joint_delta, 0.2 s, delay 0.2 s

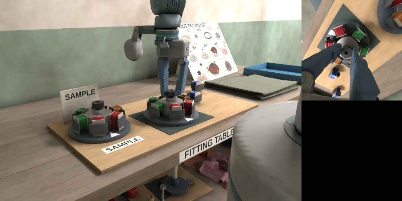R joints 16 38 110 1 33 48, 525 -142 87, 0 2 -100, 91 42 0, 29. Torso joints 250. Camera -17 344 292, 75 -59 -31, -62 -78 -1

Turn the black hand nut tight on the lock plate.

R504503493496504748491
